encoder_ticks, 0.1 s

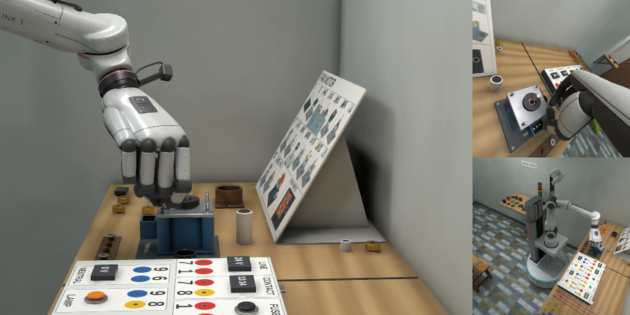R joints -28 -7 116 -62 80 70, 511 99 86, 0 0 -100, 64 -77 0, 0, tips 24 50 154, 26 79 157, 9 63 92, -15 60 82, -31 59 74. Torso joints 302. Base. Camera 672 -1046 390, -4 98 -19, 100 4 0
1728,1970,3373,1340,2956,2849,0,24,50,154,26,79,157,9,63,92,-15,60,82,-31,59,74,302,0,0,2048

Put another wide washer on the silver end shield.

1728,1973,3383,1341,2944,2862,0,24,52,153,26,76,155,9,62,93,-15,60,82,-30,58,75,302,0,0,2048
